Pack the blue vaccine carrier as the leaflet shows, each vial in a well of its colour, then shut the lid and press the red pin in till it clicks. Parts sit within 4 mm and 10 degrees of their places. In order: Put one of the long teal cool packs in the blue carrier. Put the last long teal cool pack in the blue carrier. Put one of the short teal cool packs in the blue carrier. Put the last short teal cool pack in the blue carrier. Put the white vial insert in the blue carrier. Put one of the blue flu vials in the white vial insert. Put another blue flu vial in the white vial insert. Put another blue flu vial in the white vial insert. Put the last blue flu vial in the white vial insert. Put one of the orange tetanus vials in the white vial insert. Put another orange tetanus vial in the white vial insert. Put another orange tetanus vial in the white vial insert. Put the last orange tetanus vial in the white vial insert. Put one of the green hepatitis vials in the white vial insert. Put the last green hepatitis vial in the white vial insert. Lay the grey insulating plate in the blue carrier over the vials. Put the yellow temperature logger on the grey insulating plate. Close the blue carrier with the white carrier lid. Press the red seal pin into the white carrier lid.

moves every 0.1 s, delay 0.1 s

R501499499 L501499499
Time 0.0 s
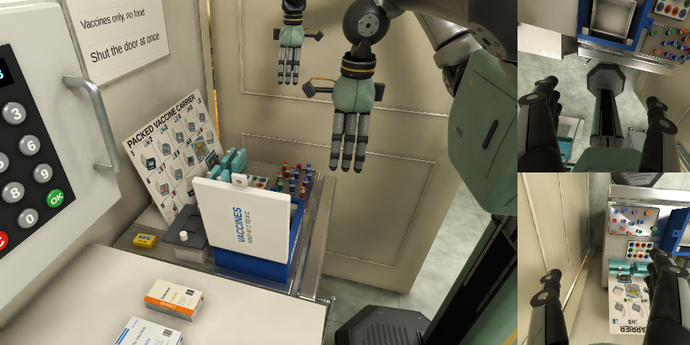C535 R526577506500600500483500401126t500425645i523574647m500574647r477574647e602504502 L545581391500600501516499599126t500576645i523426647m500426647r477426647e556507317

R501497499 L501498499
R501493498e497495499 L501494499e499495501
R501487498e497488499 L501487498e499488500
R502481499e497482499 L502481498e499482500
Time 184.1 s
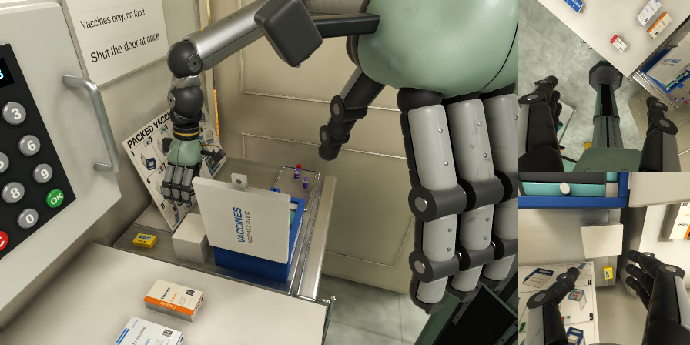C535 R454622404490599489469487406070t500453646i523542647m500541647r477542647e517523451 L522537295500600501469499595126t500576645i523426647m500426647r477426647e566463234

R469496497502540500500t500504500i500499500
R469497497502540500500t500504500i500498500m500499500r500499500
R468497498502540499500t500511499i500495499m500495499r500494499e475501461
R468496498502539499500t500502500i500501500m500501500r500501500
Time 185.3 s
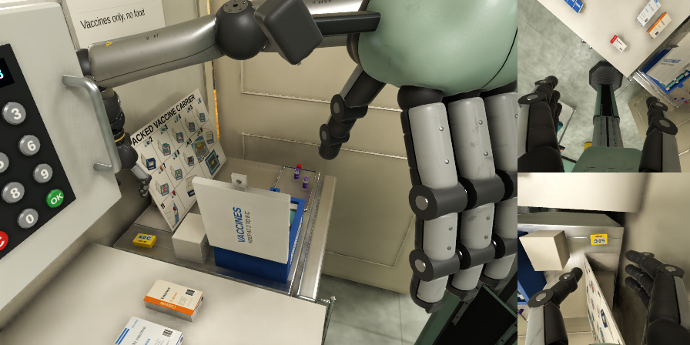C535 R418619403495599511402493519064t500458645i523540647m500540647r477540646e494528399 L522537295500600501469499595126t500576645i523426647m500426647r477426647e566463234

Re499503495
Re499502495
Re499502495
Re499502495
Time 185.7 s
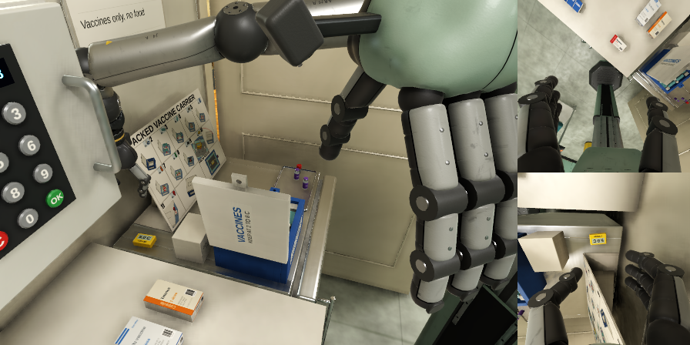C535 R418619403495599511402493520064t500458645i523540647m500540647r477540646e494529398 L522537295500600501469499595126t500576645i523426647m500426647r477426647e566463234

Re499502495
R504498500500500500500e498501495
R504498500e501502493
Re500502493
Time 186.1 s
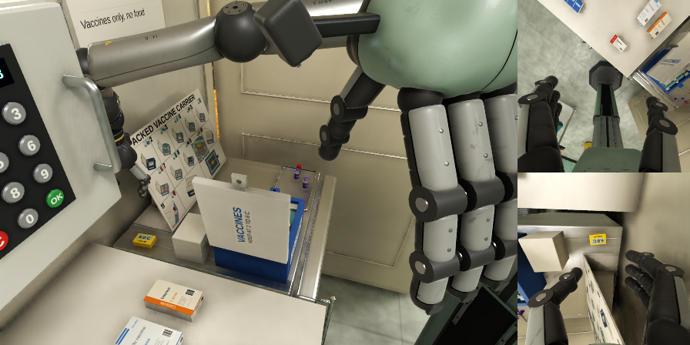C535 R418619403495599511402493520064t500458645i523540647m500540647r477540646e493529398 L522537295500600501469499595126t500576645i523426647m500426647r477426647e566463234

hold
hold
hold
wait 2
R506498499
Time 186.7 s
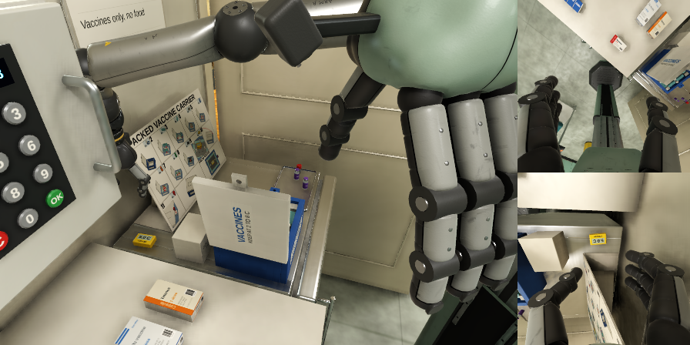C535 R418619403495599511402493520064t500458645i523540647m500540647r477540646e493529398 L522537295500600501469499595126t500576645i523426647m500426647r477426647e566463234

R507497499
hold
hold
hold
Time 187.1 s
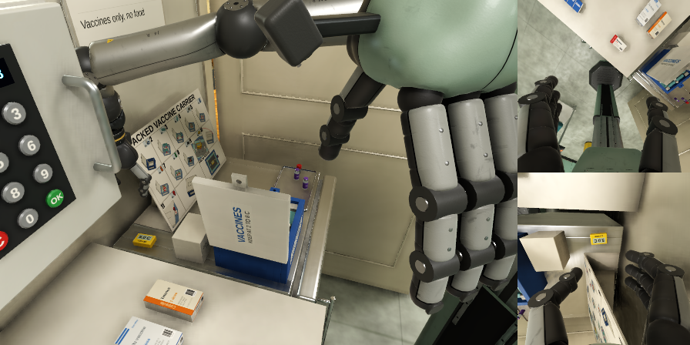C535 R419619403495599511402493520064t500458645i523540647m500540647r477540646e494528401 L522537295500600501469499595126t500576645i523426647m500426647r477426647e566463234

hold
R504500499 L502500499
R504504499e500509492 L502504499e498506501
R504509500e500515492 L502511499e498512501
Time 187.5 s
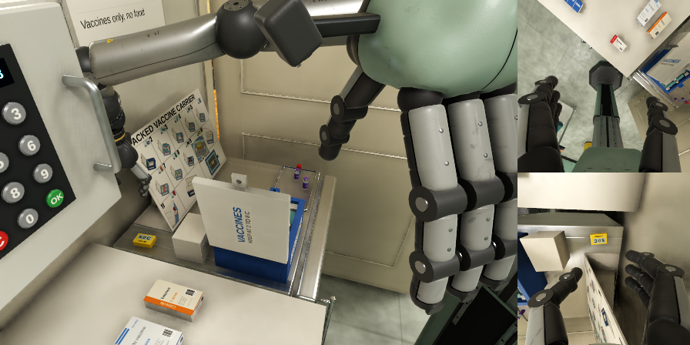C535 R419619403495599511402493520064t500458645i523540647m500540647r477540646e494528401 L522537295500600501469499595126t500576645i523426647m500426647r477426647e566463234

R504516500e500520493 L502517499e498518501
R503521499e500523492 L501522500e498521500
R503523499e500525491 L502524500e497523500
R503519499e500523493 L502520499e498521500
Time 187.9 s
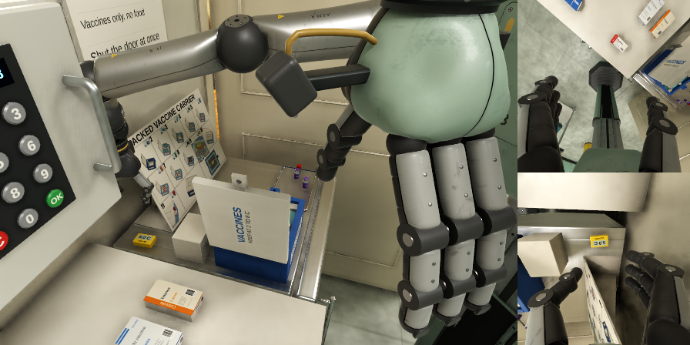C535 R419626403495599511402493520064t500458645i523540647m500540647r477540646e494536400 L522544295500600501469499595126t500576645i523426647m500426647r477426647e565470234

R504517499e500521495 L502518499e499520500
R504518500e500522495 L503519499e499521501
R504519500e500523494 L502521500e498522500
R504518499e500522495 L502520500e498521501
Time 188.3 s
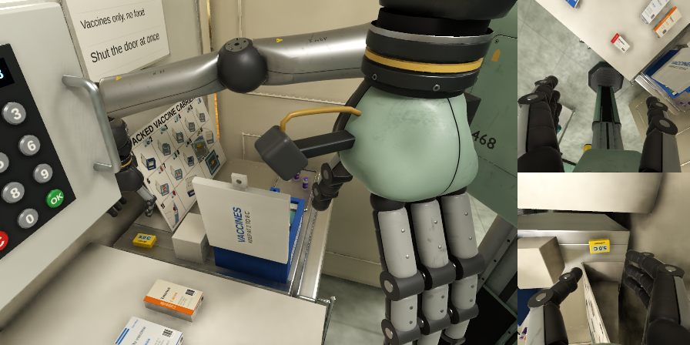C535 R419636403495599511402493520064t500458645i523540647m500540647r477540646e494545399 L522554295500600501469499595126t500576645i523426647m500426647r477426647e565479234

R504518499e500521495 L502519499e499520501
R503518500e500521495 L502518499e499520501
R504518500e500522495 L502519499e498521501
R504516499e500521495 L502518499e499520501
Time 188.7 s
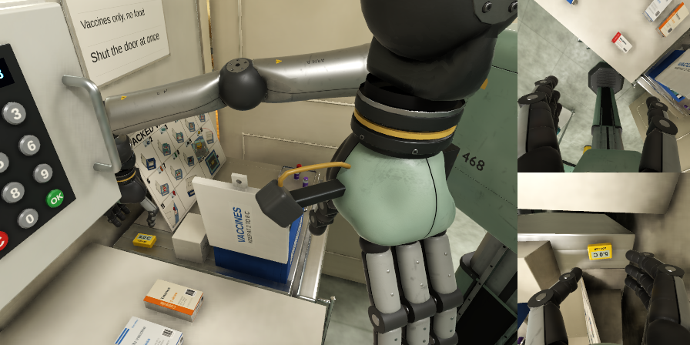C535 R419645403495599511402493520064t500458645i523540647m500540647r477540646e494554399 L522563295500600501469499595126t500576645i523426647m500426647r477426647e565488234

R504517500e500521495 L502518499e499520501
R503517500e500521495 L501519500e499520501
R503516499e500520497 L501517500e499520502
R504511499e500516499 L502511499e501516502
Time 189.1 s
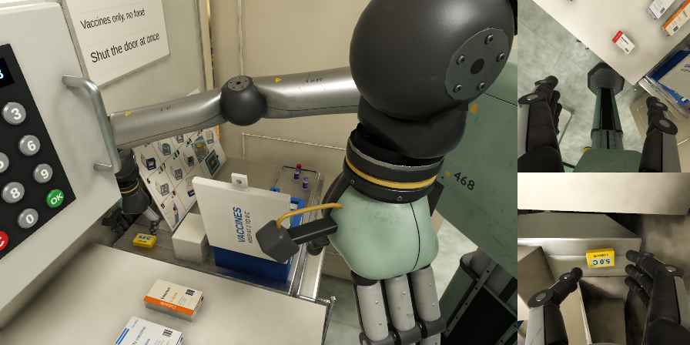C535 R419653403495599511402493520064t500458645i523540647m500540647r477540646e494562399 L522571295500600501469499595126t500576645i523426647m500426647r477426647e565496234

L502503499
R504499500
hold
hold
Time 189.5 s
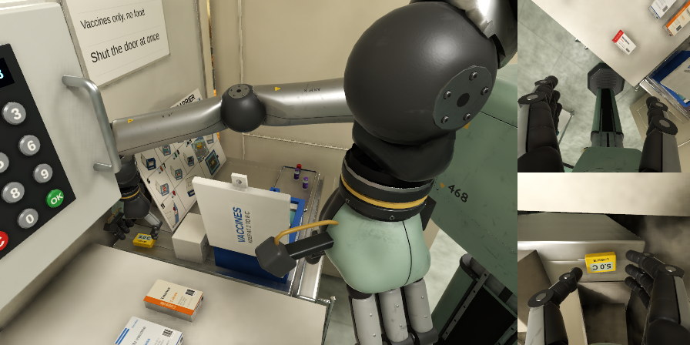C535 R419656403495599511402493520064t500458645i523540647m500540647r477540646e494565400 L522574295500600501469499595126t500576645i523426647m500426647r477426647e566500234

hold
hold
hold
L502500500
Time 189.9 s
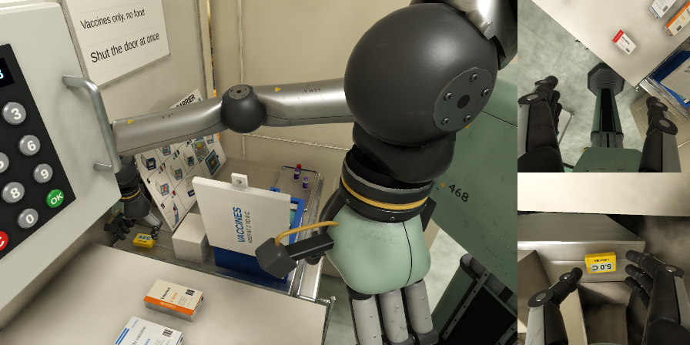C535 R419656403495599511402493520064t500458645i523540647m500540647r477540646e494566400 L522574295500600501469499595126t500576645i523426647m500426647r477426647e566500234

hold
hold
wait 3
R503499499
hold
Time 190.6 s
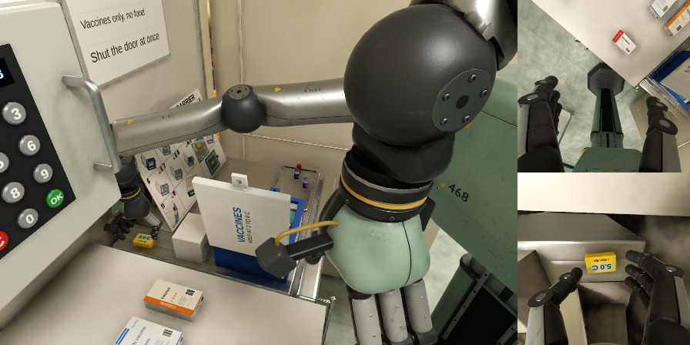C535 R419656403495599511402493520064t500458645i523540647m500540647r477540646e494566400 L522574295500600501469499595126t500576645i523426647m500426647r477426647e566500234

hold
hold
R505506502501500500500
R506513503501501500500e500508495
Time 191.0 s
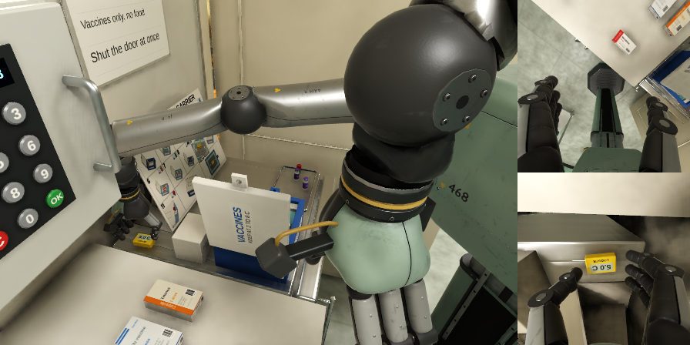C535 R419656403495599511402493520064t500458645i523540647m500540647r477540646e494566399 L522574295500600501469499595126t500576645i523426647m500426647r477426647e566500234

R506515502501501500500e501510493
R504512501t500502500i500498500m500498500r500498500e501511490
R504507500t500505500i500495500m500495500r500495500e501510490
R503502500e500506492
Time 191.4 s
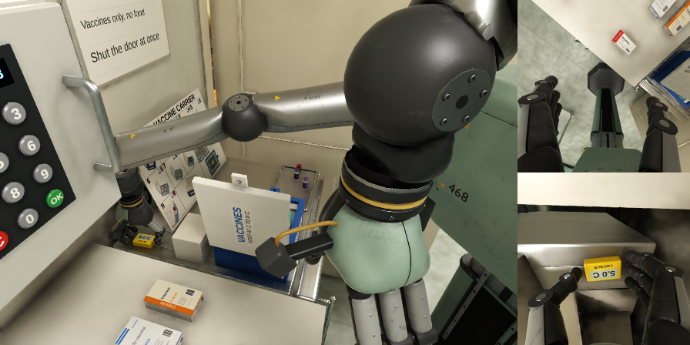C535 R420663404496599512402493521063t500459645i523540647m500540647r477539646e494569398 L522574295500600501469499595126t500576645i523426647m500426647r477426647e566500234

R503501500t500505500i500495500m500495500r500495500e500503494
Rt500505500i500495500m500495500r500495500e500503496
Rt500505500i500495500m500495500r500495500
Rt500505500i500495500m500495500r500495500
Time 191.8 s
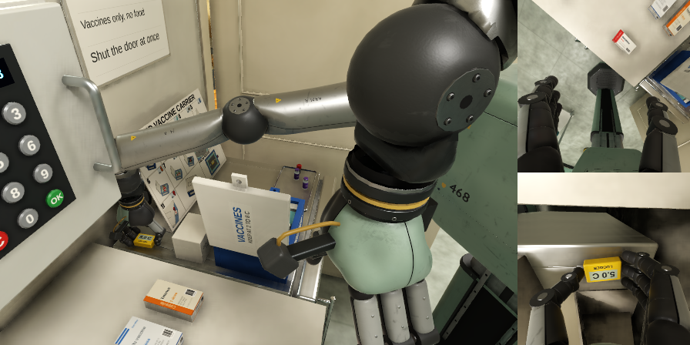C535 R420663404496599512402494521054t500462645i523534647m500534647r477533646e494570396 L522574295500600501469499595126t500576645i523426647m500426647r477426647e566500234

Rt500505500i500495500m500499500r500495500
Rt500501500i500495500r500495500
Ri500499500m500501500r500501500
Rt500504500i500499500m500498500r500499500
Rt500506499i500499499m500497499
hold
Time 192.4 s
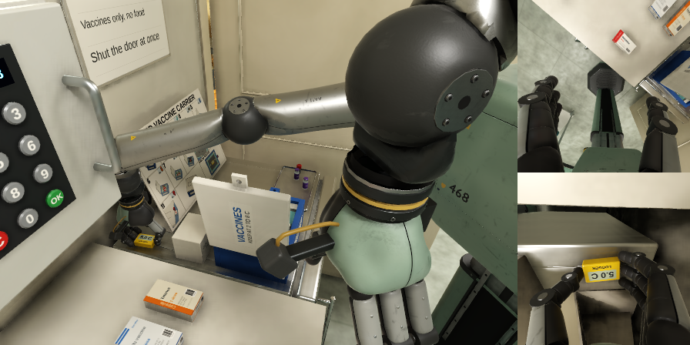C535 R420663404496599512402494521053t500462645i523530647m500532647r477530647e494570396 L522574295500600501469499595126t500576645i523426647m500426647r477426647e566501234

hold
Ri500498500m500498500r500498500
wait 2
R502490500
R501478500
R501464500
